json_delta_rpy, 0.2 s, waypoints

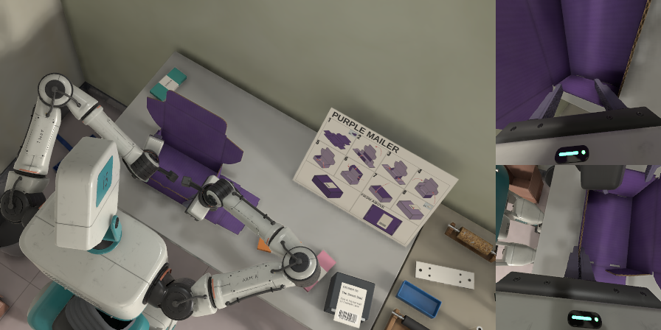R 342 -80 46, 2 41 -91, 100 0 2, 3. L 430 107 64, 51 29 -81, -84 -7 -55, 80. Base. Camera -180 -405 1686, 40 13 -91, 49 -87 9

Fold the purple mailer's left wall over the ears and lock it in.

{"right": {"position": {"x": 1.7, "y": 0.8, "z": -1.2}, "rotation": {"roll": -0.1, "pitch": -0.2, "yaw": 0.2}, "grip": 0.00}, "left": {"position": {"x": -1.0, "y": -0.1, "z": -14.7}, "rotation": {"roll": -0.8, "pitch": 2.5, "yaw": 0.0}, "grip": 0.62}, "base": {"forward": 0.0, "left": 0.1, "turn_left": 0.0}}
